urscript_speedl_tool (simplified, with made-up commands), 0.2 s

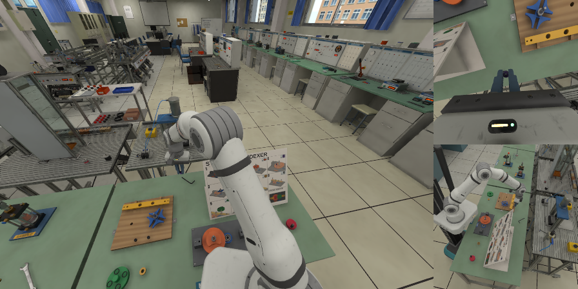R -191 608 490, 0 100 -8, -100 0 -2, 11. Base. Camera 835, 0 65 76, 100 0 0

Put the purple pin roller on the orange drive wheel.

speedl(in_tool([0.139, -0.018, -0.016, 0.03, 0.03, -0.69]), a=5)
rq_move(254)
set_base([0.000, 0.000, 0.00])
